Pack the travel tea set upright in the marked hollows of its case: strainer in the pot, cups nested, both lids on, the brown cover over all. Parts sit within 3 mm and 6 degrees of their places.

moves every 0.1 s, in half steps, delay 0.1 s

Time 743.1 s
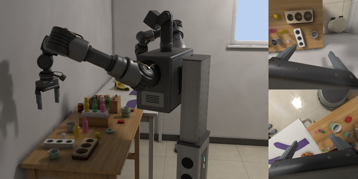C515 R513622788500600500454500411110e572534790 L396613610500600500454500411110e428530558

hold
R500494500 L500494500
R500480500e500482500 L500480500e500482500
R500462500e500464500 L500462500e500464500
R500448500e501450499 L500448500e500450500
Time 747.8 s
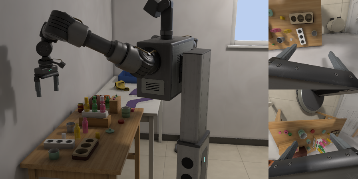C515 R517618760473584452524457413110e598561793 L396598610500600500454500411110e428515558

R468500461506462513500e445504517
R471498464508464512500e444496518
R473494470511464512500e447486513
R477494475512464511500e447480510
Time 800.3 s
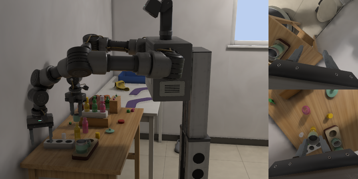C515 R420645661500600500593500462039e437551715 L395646574500600500405500469068e447549550

R561514397e495516413
R557520398e500520406
R548528398
R535532404
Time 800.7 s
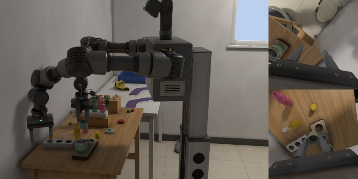C515 R432648641500600500593500463039e436553698 L395646574500600500405500469068e447550550

R526538424
R514536453
R505526479
R500512494
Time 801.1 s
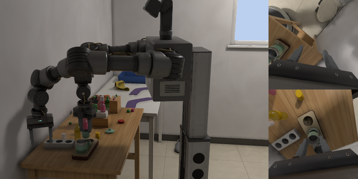C515 R436655627500600501593500462039e438559683 L395646573500600500405500469068e447549550

hold
hold
hold
R501506499
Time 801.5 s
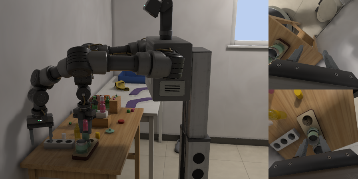C515 R436656627500600500593500463039e438561682 L395646574500600500405500469068e446549550

R500514500
R500522500
R500522500
R500526500
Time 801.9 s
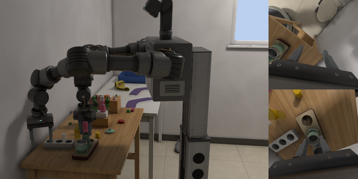C515 R436660627500600500593500463039e438563681 L395646574500600500405500469068e447549550

R501528501
R501530501
R500528500
R500522500
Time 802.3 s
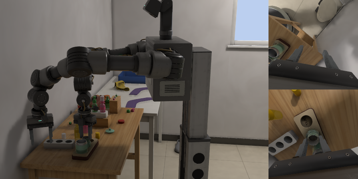C515 R436665627500600500593500463039e438567681 L395646574500600500405500469068e447549550

hold
R500504500
hold
hold
hold
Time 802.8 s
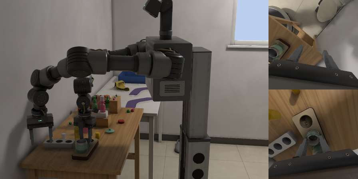C515 R436667627500600500593500463039e439569680 L395646574500600500405500469068e447549550

R500500500500500500523
R500498500
hold
hold
hold
